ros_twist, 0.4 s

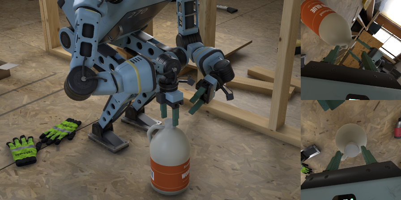R 406 -160 297, 3 2 -100, 96 -27 2, 62. L 424 -46 309, -3 -93 -38, 32 -37 87, 68. Camera 1280 -1220 1081, -60 66 -46, 74 67 -2

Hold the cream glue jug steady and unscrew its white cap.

right_twist: {linear: {x: -0.066, y: -0.037, z: 0.021}, angular: {x: 0.50, y: -0.59, z: -0.62}}
right_gripper: {position: 0.048}
left_twist: {linear: {x: -0.004, y: -0.052, z: 0.019}, angular: {x: 0.78, y: -0.50, z: -0.32}}
left_gripper: {position: 0.068}
